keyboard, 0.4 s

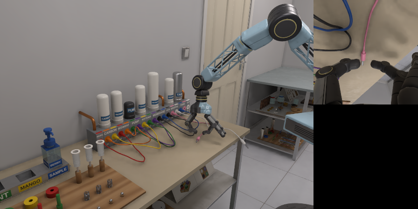R 236 575 1182, -2 98 -21, 93 -6 -36, 26, tips 0 -26 158, 30 124 157, 0 23 160, -30 125 157. Base. Camera 1415, 0 33 95, 100 0 0

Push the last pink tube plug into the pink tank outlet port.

> a5 f30 w3 q1 x5 thumb 0 4 0 middle 0 -3 0
